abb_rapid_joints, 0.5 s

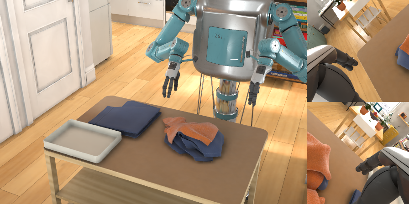R joints 30 28 -39 121 9 -90 46, 476 -152 1002, 12 0 -99, 99 0 12, 88, tips 15 -6 124, 21 95 127, 4 100 126. L joints 36 37 -27 123 30 -98 39, 473 230 1058, 0 0 -100, -100 0 0, 96, tips 15 12 123, 21 -106 124, 4 -106 125. Torso joints 402. Base. Camera 2005 471 1829, -80 -37 -47, -42 91 0
T_ROB_R: MoveAbsJ [30.4,27.5,-38.9,121.1,9.2,-90.1,45.6], vmax, fine, tool0;
T_ROB_R: g_MoveTo 88.0;
T_ROB_R: Set_thumb [15.2,-5.6,124.1];
T_ROB_R: Set_index [20.6,95.3,127.2];
T_ROB_R: Set_middle [4.1,99.6,125.8];
T_ROB_L: MoveAbsJ [36.3,36.9,-27.0,122.5,30.3,-98.2,39.4], vmax, fine, tool0;
T_ROB_L: g_MoveTo 96.0;
T_ROB_L: Set_thumb [15.2,12.0,123.1];
T_ROB_L: Set_index [21.2,-105.7,124.2];
T_ROB_L: Set_middle [4.1,-106.2,125.3];
Set_torso [401.8];
Set_base [0.0,0.0,0.0];

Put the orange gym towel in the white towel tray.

T_ROB_R: MoveAbsJ [27.5,26.9,-40.5,116.7,10.8,-88.9,45.8], vmax, fine, tool0;
T_ROB_R: g_MoveTo 88.4;
T_ROB_R: Set_thumb [14.6,-5.6,124.1];
T_ROB_R: Set_index [21.0,99.7,124.9];
T_ROB_R: Set_middle [4.1,99.7,125.7];
Set_base [-0.3,-0.1,0.0];
